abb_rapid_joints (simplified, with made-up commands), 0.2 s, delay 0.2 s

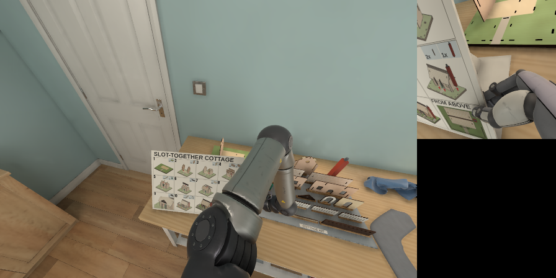R joints 47 114 16 109 83 -76 -84, 23 -415 81, 84 36 -40, 14 -86 -49, 0, tips 13 34 104, 20 44 106, 4 44 104, -9 36 47. Torso joints 831. Base. Head -75 40. Camera 71 -85 713, 20 -74 -64, -96 -27 0
MoveAbsJ [46.7,114.1,15.8,108.6,83.2,-75.9,-83.6], v10, fine, tool0;
g_MoveTo 0.0;
Set_thumb [12.9,33.7,104.5];
Set_index [20.1,43.9,105.8];
Set_middle [4.4,44.3,104.5];
Set_ring [-8.7,35.6,47.0];
Set_torso [830.6];
Set_base [0.0,0.0,0.0];
Set_head [-74.5,40.0];

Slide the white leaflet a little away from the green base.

MoveAbsJ [48.8,114.0,12.0,109.5,83.5,-77.6,-85.0], v80, fine, tool0;
Set_thumb [14.6,53.5,96.0];
Set_index [16.9,32.8,101.0];
Set_middle [4.2,37.3,101.0];
Set_ring [-8.6,35.6,46.8];
Set_base [-0.2,-0.2,0.0];
Set_head [-74.4,40.0];
